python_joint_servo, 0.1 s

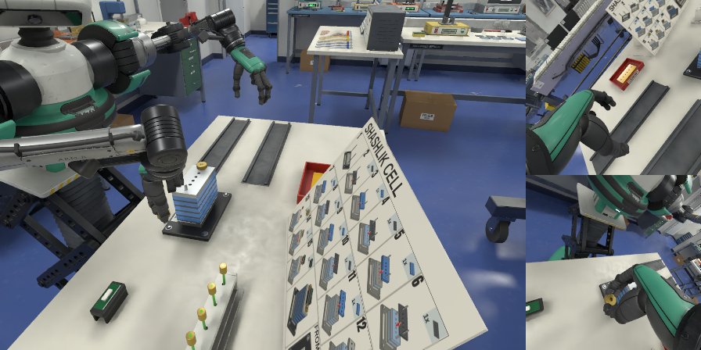R joints 110 48 -102 92 135 -91 -96, 434 -156 120, 0 0 -100, -75 66 0, 16, tips 15 28 125, 24 57 126, 6 60 125, -10 42 56, -22 41 51. L joints 106 98 -81 131 87 -70 23, 414 321 183, 0 0 -100, -98 21 0, 77, tips 15 -1 124, 24 -93 125, 7 -93 126, -10 -40 66, -22 -39 59. Torso joints 232. Base. Camera 777 -516 496, -30 78 -54, 93 36 0
right.servo_j([1.918, 0.833, -1.774, 1.608, 2.352, -1.583, -1.678])
right.gripper.move(0.016)
right.move_thumb(0.015, 0.028, 0.125)
right.move_index(0.024, 0.057, 0.126)
right.move_middle(0.006, 0.060, 0.125)
right.move_ring(-0.010, 0.042, 0.056)
right.move_little(-0.022, 0.041, 0.051)
left.servo_j([1.857, 1.707, -1.407, 2.286, 1.521, -1.218, 0.405])
left.gripper.move(0.077)
left.move_thumb(0.015, -0.001, 0.124)
left.move_index(0.024, -0.093, 0.125)
left.move_middle(0.007, -0.093, 0.126)
left.move_ring(-0.010, -0.040, 0.066)
left.move_little(-0.022, -0.039, 0.059)
torso.move(0.232)
base.move(0.000, 0.000, 0.000)

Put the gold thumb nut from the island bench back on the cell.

right.servo_j([1.923, 0.741, -1.736, 1.552, 2.361, -1.691, -1.765])
right.gripper.move(0.001)
right.move_thumb(0.017, 0.040, 0.122)
right.move_index(0.022, 0.050, 0.123)
right.move_middle(0.006, 0.055, 0.123)
right.move_ring(-0.010, 0.041, 0.056)
right.move_little(-0.021, 0.041, 0.052)
left.servo_j([1.857, 1.707, -1.406, 2.286, 1.522, -1.219, 0.405])
left.move_thumb(0.015, 0.000, 0.124)
left.move_ring(-0.010, -0.041, 0.065)
left.move_little(-0.021, -0.039, 0.059)
